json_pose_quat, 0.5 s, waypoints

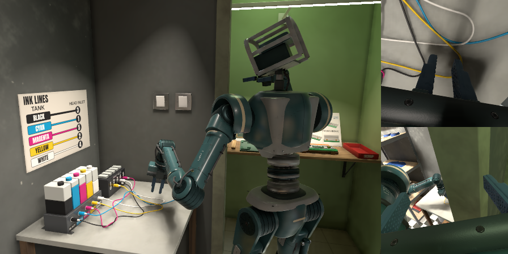R 355 -125 564, -2 99 -14, 100 2 0, 110. L 284 429 85, 20 15 -97, -38 -90 -22, 24. Base. Camera -764 759 570, 89 -42 -18, -43 -90 1
{"right": {"position": [0.355, -0.125, 0.564], "rotation": [0.467, -0.529, -0.541, -0.458], "gripper": 0.110}, "left": {"position": [0.284, 0.429, 0.085], "rotation": [0.096, -0.971, 0.203, -0.083], "gripper": 0.024}, "base": [0.000, 0.000, 0.000]}

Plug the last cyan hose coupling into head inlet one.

{"left": {"position": [0.292, 0.338, 0.084], "rotation": [0.084, -0.865, 0.489, -0.083]}}
